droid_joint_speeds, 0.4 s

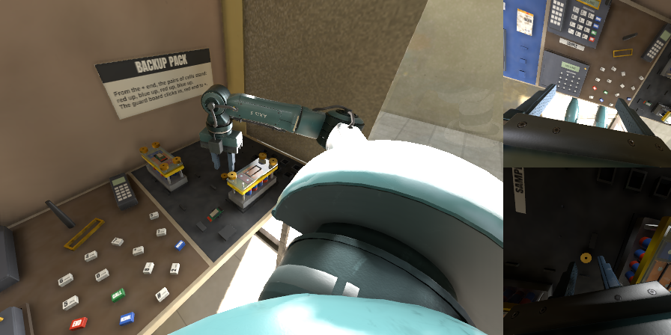R joints 57 69 -51 101 -100 100 -82, 436 -394 53, 0 0 -100, -95 -33 0, 38. L joints 126 25 -103 82 -58 98 -124, 467 104 283, 0 0 -100, 0 -100 0, 110. Torso joints 260. Base. Head -53 39. Camera 81 -68 436, 47 -62 -63, -80 -61 0

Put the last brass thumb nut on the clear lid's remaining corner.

[-0.03, -0.02, -0.03, -0.03, -0.03, -0.05, -0.17, 0.65, 0.00, 0.00, 0.00, 0.00, 0.00, 0.00, 0.00, 0.00, 0.000, 0.000, 0.000, 0.000, 0.00, 0.00]
